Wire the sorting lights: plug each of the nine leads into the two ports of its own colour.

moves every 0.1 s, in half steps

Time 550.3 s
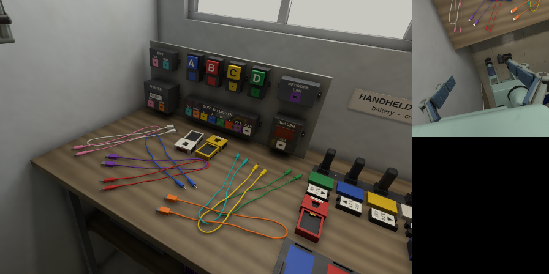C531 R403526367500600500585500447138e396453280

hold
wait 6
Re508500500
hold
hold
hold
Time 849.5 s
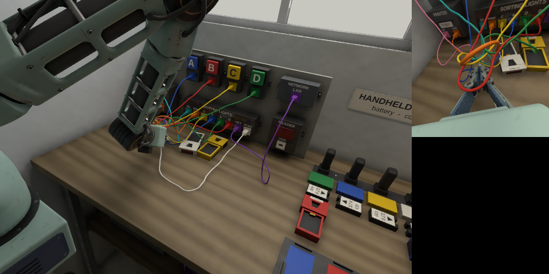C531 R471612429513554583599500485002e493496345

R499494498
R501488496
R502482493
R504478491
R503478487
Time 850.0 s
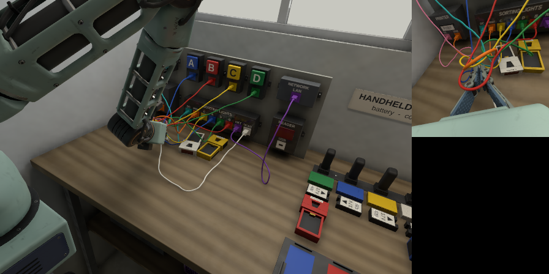C531 R471608427513555583599500485002e491492342

R501482481498498501500e491476475
R499484480496498499500e491474473
R498486476494496500500e486470473
R497488474492494502500e485468473
R499492471492494502500e486470471
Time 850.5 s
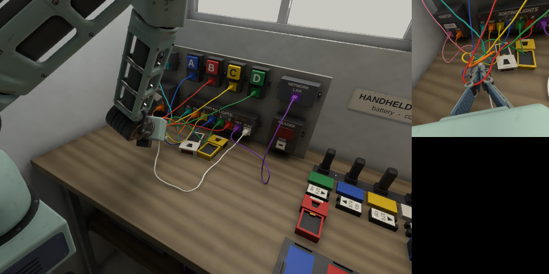C531 R471604420510559580599500488002e487484335

R498498468490492501500e487474468
R496504464488490501500
R498506468488490501500
R495504474490492501500
R493502483
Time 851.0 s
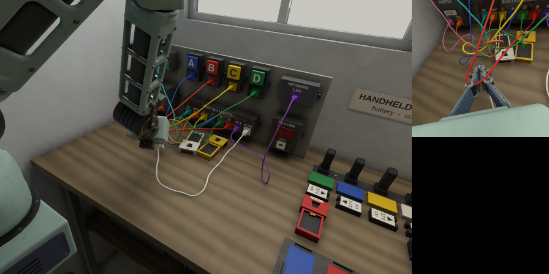C531 R471605413503567574600500496002e485479327

R493500489499498498500
hold
hold
hold
hold
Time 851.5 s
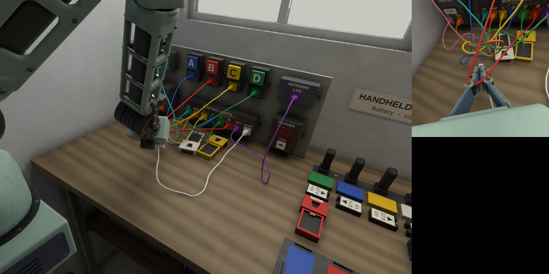C531 R471605413502567574600500497002e484479326

hold
hold
hold
hold
R492500502
R494500510504500499500
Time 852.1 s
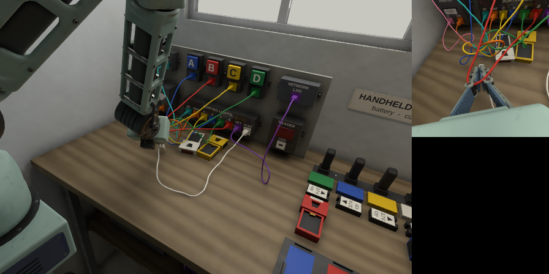C531 R471605413502567574600500497002e485479327

R499500519506500498500
R505502526506502498500
R507506525506502498500
R505514517506500498500
R503522505
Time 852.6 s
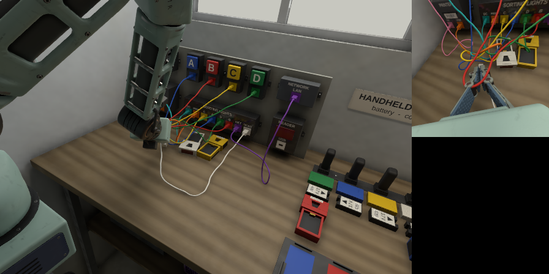C531 R472607419503563577600499497002e488483331

R501528498504500499500
R500532494
R500530492502500501500
R500526494502500501500
R501520496
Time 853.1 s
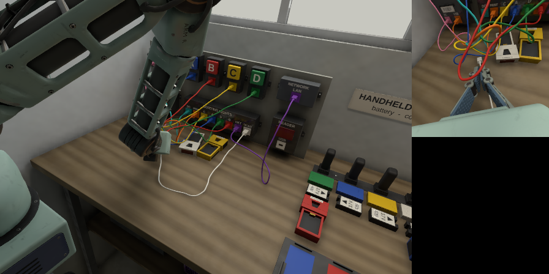C531 R472615417503561579600500497002e495493333

hold
R499502498
hold
hold
hold
R505500488496500499500
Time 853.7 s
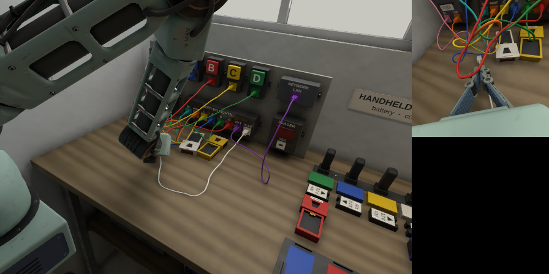C531 R472616417503561579600500497002e496494333

R509502473492498500500
R515502457486498502500
R521504447480498501500
R532506442475504500500
R539506446473512501500
